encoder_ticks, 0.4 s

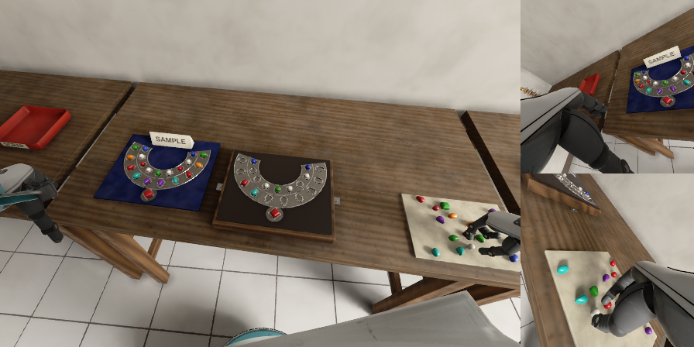R joints -42 37 46 100 82 -55 -48, 232 -554 34, 2 0 -100, 98 17 2, 10, tips 15 29 125, 15 64 126, 7 44 74. L joints 53 70 -57 138 38 -90 81, 412 302 199, 2 1 -100, -94 -34 -2, 96, tips 15 12 123, 21 -106 124, 4 -106 125. Torso joints 367. Base. Head -12 53. Camera 121 -16 595, 59 -13 -80, -21 -98 0
1567,2468,2573,3185,2985,1424,1500,10,15,29,125,15,64,126,7,44,74,2654,2840,1399,3613,2484,1023,2972,96,15,12,123,21,-106,124,4,-106,125,367,0,0,2048,1910,2651

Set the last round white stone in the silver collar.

1583,2464,2551,3161,2982,1437,1480,10,15,29,125,15,65,126,7,44,74,2654,2840,1399,3613,2483,1023,2972,96,15,12,123,21,-106,124,4,-106,125,367,0,0,2048,1910,2651
